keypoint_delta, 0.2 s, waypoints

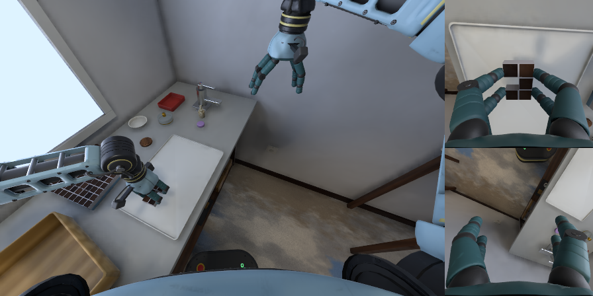R 156 232 419, 0 100 0, -100 0 -5, 112, tips 19 -66 131, 19 66 131, -19 66 131, -19 -66 131. L -234 498 201, 0 100 0, -93 0 36, 41, tips 19 28 130, 19 -29 131, -19 -29 131, -19 28 131. Base. Camera 1367, 0 78 63, 100 0 0

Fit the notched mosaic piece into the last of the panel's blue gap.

R499500500500500500500500500 L425497536514499495486500506t500488497i500521494m500520494r500481495 B500500500
